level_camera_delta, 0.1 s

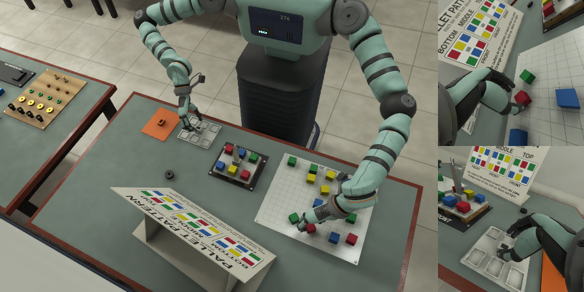R -186 958 748, 44 87 -23, -46 0 -89, 38, tips 13 14 104, 18 65 105, 3 64 105. L 173 962 351, 0 100 0, 97 0 24, 38, tips 12 -14 105, 18 -65 106, 3 -65 106. Base. Camera 1008, -9 83 56, 99 11 0

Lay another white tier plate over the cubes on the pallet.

R501512499500500500488t500508500i500491500m500491500 L500500500t500499500i500500500m500501500 B500500500
